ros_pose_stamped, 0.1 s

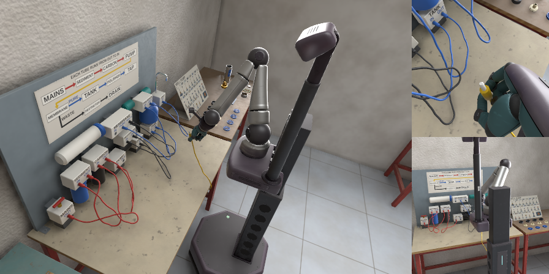R 401 9 243, 36 42 -83, 19 -91 -38, 0, tips 17 44 104, 19 52 107, 7 45 63, -10 43 56, -22 42 51. Base. Camera 44 1063 1161, 19 -76 -62, -93 -35 14
pose: {position: {x: 0.4006, y: 0.0095, z: 0.2428}, orientation: {x: -0.955, y: -0.054, z: -0.199, w: 0.211}}
gripper: {position: 0.0000}
thumb: {thumb_x: 0.0170, thumb_y: 0.0443, thumb_z: 0.1043}
index: {index_x: 0.0192, index_y: 0.0523, index_z: 0.1067}
middle: {middle_x: 0.0067, middle_y: 0.0448, middle_z: 0.0627}
ring: {ring_x: -0.0105, ring_y: 0.0426, ring_z: 0.0559}
little: {little_x: -0.0220, little_y: 0.0419, little_z: 0.0506}
base: {forward: 0.0000, left: 0.0000, turn_left: 0.000}

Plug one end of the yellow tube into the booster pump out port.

pose: {position: {x: 0.3993, y: -0.0368, z: 0.2097}, orientation: {x: -0.954, y: 0.075, z: -0.217, w: 0.191}}
thumb: {thumb_x: 0.0225, thumb_y: 0.0668, thumb_z: 0.0853}
index: {index_x: 0.0257, index_y: 0.0263, index_z: 0.0857}
middle: {middle_x: 0.0067, middle_y: 0.0458, middle_z: 0.0612}
ring: {ring_x: -0.0105, ring_y: 0.0436, ring_z: 0.0544}
little: {little_x: -0.0218, little_y: 0.0424, little_z: 0.0501}
